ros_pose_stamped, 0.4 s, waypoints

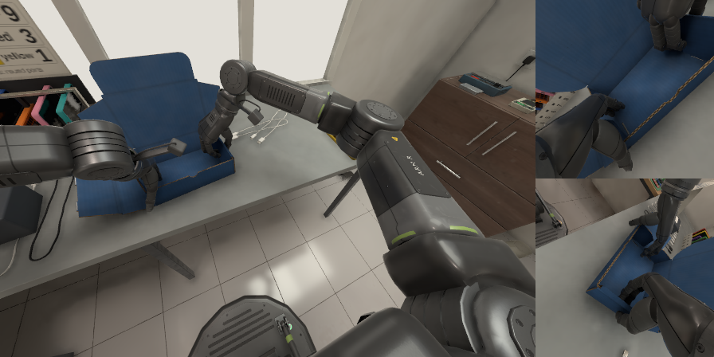R 605 -101 44, 17 -18 -97, -15 97 -20, 15, tips 15 32 124, 24 63 125, 6 62 124, -10 42 57, -22 41 53. L 525 93 27, -17 4 -98, -99 -2 17, 95, tips -2 4 121, 21 -103 125, 2 -109 124, -11 -100 123, -28 -103 103. Base. Head -24 40. Camera 187 -35 445, 53 -31 -79, -40 -91 10
right_pose: {position: {x: 0.6052, y: -0.1007, z: 0.0439}, orientation: {x: -0.083, y: 0.989, z: -0.096, w: 0.077}}
right_gripper: {position: 0.0150}
right_thumb: {thumb_x: 0.0151, thumb_y: 0.0324, thumb_z: 0.1235}
right_index: {index_x: 0.0236, index_y: 0.0625, index_z: 0.1246}
right_middle: {middle_x: 0.0063, middle_y: 0.0622, middle_z: 0.1242}
right_ring: {ring_x: -0.0099, ring_y: 0.0421, ring_z: 0.0569}
right_little: {little_x: -0.0218, little_y: 0.0408, little_z: 0.0534}
left_pose: {position: {x: 0.5251, y: 0.0931, z: 0.0265}, orientation: {x: 0.709, y: -0.699, z: -0.074, w: 0.045}}
left_gripper: {position: 0.0952}
left_thumb: {thumb_x: -0.0024, thumb_y: 0.0041, thumb_z: 0.1206}
left_index: {index_x: 0.0209, index_y: -0.1032, index_z: 0.1251}
left_middle: {middle_x: 0.0024, middle_y: -0.1092, middle_z: 0.1244}
left_ring: {ring_x: -0.0113, ring_y: -0.0998, ring_z: 0.1229}
left_little: {little_x: -0.0280, little_y: -0.1030, little_z: 0.1030}
base: {forward: 0.0000, left: 0.0000, turn_left: 0.000}
head: {pan: -0.420, tilt: 0.699}

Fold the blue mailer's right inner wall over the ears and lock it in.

right_pose: {position: {x: 0.6044, y: -0.0976, z: 0.0440}, orientation: {x: -0.079, y: 0.981, z: -0.156, w: 0.083}}
right_gripper: {position: 0.0170}
right_thumb: {thumb_x: 0.0151, thumb_y: 0.0322, thumb_z: 0.1230}
right_index: {index_x: 0.0238, index_y: 0.0646, index_z: 0.1251}
right_middle: {middle_x: 0.0063, middle_y: 0.0632, middle_z: 0.1252}
right_ring: {ring_x: -0.0099, ring_y: 0.0412, ring_z: 0.0600}
right_little: {little_x: -0.0209, little_y: 0.0400, little_z: 0.0550}
left_pose: {position: {x: 0.5239, y: 0.0917, z: 0.0224}, orientation: {x: 0.706, y: -0.702, z: -0.083, w: 0.050}}
left_gripper: {position: 0.0914}
left_thumb: {thumb_x: -0.0011, thumb_y: 0.0026, thumb_z: 0.1211}
left_index: {index_x: 0.0211, index_y: -0.1048, index_z: 0.1240}
left_middle: {middle_x: 0.0011, middle_y: -0.1045, middle_z: 0.1259}
left_ring: {ring_x: -0.0084, ring_y: -0.1000, ring_z: 0.1228}
left_little: {little_x: -0.0285, little_y: -0.1037, little_z: 0.1028}
base: {forward: -0.0001, left: 0.0000, turn_left: 0.000}
